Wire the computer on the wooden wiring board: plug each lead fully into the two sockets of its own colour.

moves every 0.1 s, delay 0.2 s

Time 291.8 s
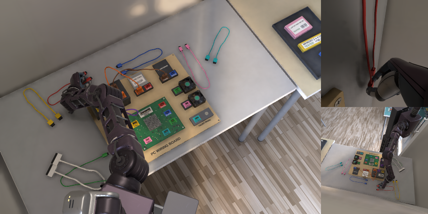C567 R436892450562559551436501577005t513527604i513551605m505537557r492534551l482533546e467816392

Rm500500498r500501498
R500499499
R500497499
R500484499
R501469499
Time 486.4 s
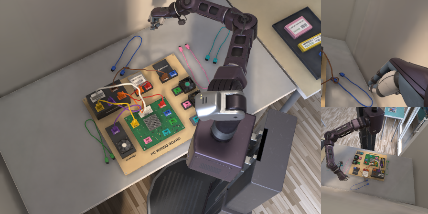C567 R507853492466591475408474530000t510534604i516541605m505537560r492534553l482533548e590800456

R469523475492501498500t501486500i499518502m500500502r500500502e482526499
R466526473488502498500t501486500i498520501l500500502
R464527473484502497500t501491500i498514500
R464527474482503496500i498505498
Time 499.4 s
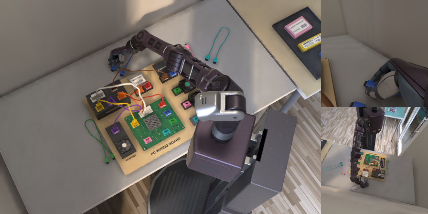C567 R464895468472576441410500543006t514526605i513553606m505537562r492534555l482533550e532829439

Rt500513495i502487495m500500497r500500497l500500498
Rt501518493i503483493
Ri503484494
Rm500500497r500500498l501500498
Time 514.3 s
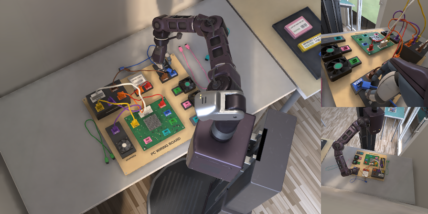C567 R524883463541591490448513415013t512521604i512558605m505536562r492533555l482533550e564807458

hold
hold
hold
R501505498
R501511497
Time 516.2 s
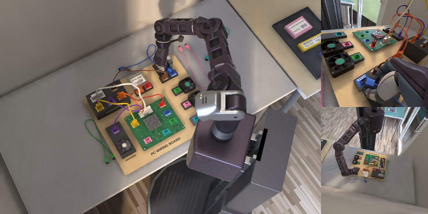C567 R526887463540591490448514415009t512524604i512556605m505536562r492533555l482533550e564809458

Rt500503500i500496500
Rt500503500i500496500
Rt500503499
Rt501511496i502489496m500500498r500501498l500500499
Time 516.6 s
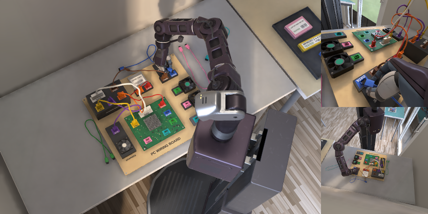C567 R526887463540591490448514415006t513526604i513553605m505536562r492533555l482533550e564809458

Rt502519493i503481492m500500497r500500497l501500498
Rt502520492i504480491
Rt502521492i504480492m500500497r500500498l501501498
Rm500500497r500500498l501500498
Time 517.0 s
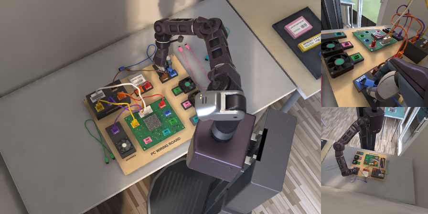C567 R526887463540591490448514415003t513528604i513551605m505536561r492534554l482533549e564809458

Rr500500498
R501500498t504520492m500500497r500500498l500500498
hold
Rm500500497r500500498l500500498
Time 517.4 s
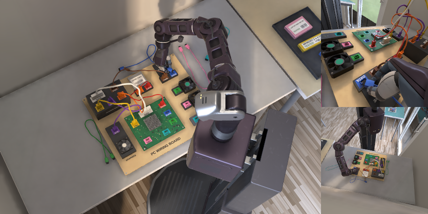C567 R526887463540591490448514415003t512528604i513551605m505536557r492534551l483533546e564809458

hold
hold
R501491500m500501499r499501499l500501499
R502483501501500501500
R503481501504502504500
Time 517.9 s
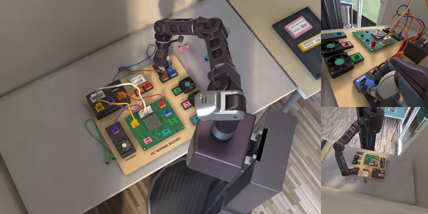C567 R526887463540591490448514415003t512528604i513551605m506536554r492534549l482533544e565808458

R504483499506503508500
R505487497509505512500r500501499l500501499
R504491497512506515500
R504493496513506516500
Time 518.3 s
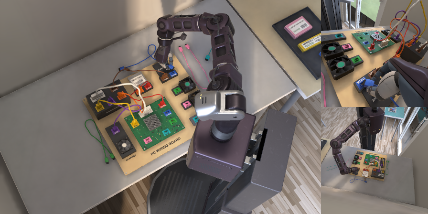C567 R527881463535593494446515417003t513528604i513551605m506537553r491534548l482534544e571803459

R504494496513506516500
R505495495513506516500
R505496495512506516500
R504496496513506516500
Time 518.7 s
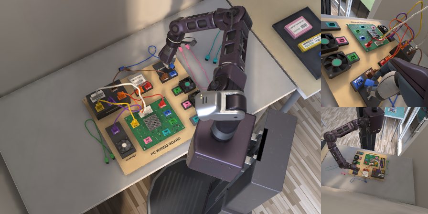C567 R528878463511599511434516426003t513528604i513551605m506537553r491535547l482535543e586789458

R503497496513506516500
R503498495513506517500
R503498496512506516500
R503499497512506514500
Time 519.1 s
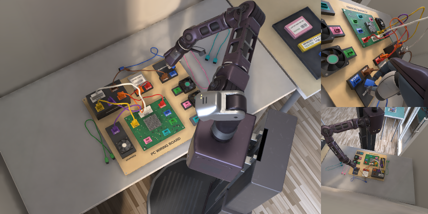C567 R530877462493596527426513434003t513528604i513551605m506537553r491535547l482535543e591782456

R502500497510504512500
R502501496510504511500
R502502495510505512500e526524483
R502504494512506514500e519523486
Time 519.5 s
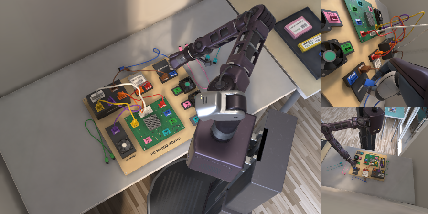C567 R531876461475586545419506442003t513528604i513551605m506537553r491535547l482535543e604787451

R501505494513506515500e492508504
R501505494513505516500e464494522
R500507493512504516500
R499509494511504514500
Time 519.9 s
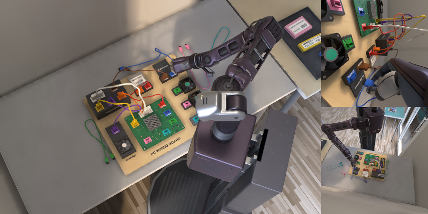C567 R532877460465572560414500450003t513528604i513551605m506537553r491535547l482535543e607791449

R500510495508504510500
R501509496505503506500
R501505497
R500502498501501501500
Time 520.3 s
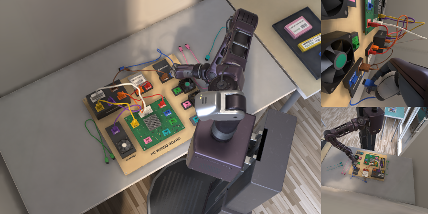C567 R532880458456555571412490453003t513528604i513551605m506537553r491535547l482535543e586794458

hold
hold
hold
hold
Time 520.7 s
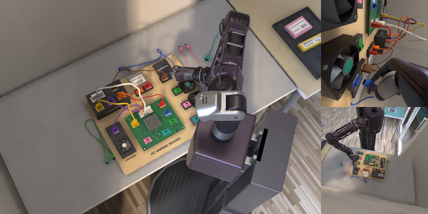C567 R532882458456553573412488455003t513528604i513551605m506537553r491535547l482535543e582797458

R499499500
hold
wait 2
R499503500503498500500
R499507501506497500500
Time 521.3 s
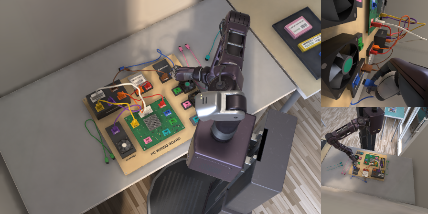C567 R532882458456553573412488455003t513528604i513551605m506537553r491535547l482535543e582797458

R499507500e495508500
R499505499502499499500
R500505499
R500505499
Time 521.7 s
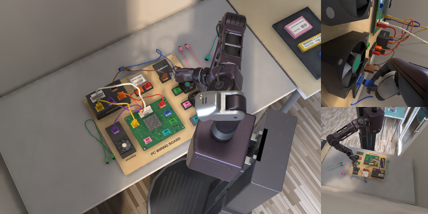C567 R532884458454549574413491452003t513528604i513551605m506537553r491535547l482535543e580800459

R499504499
hold
Rt505520492r500501499
hold
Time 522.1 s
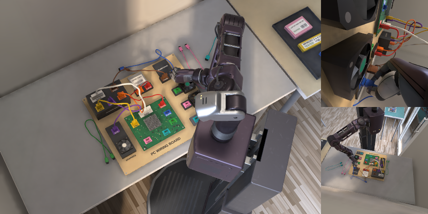C567 R532886458454549574413491451003t512529604i513551605m506537553r491535547l482535543e579801459

Rt505522491i504478490
R499502500t505523490i505477489
R499505501500501501500t505524490e500505499
R499506501499501501500i505476489
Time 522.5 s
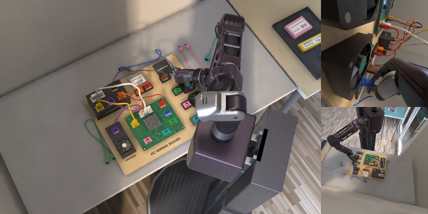C567 R532886458454549574413491451003t513529604i513551605m506537553r492536547l482535543e578801459

R499507501
R499507501
hold
hold
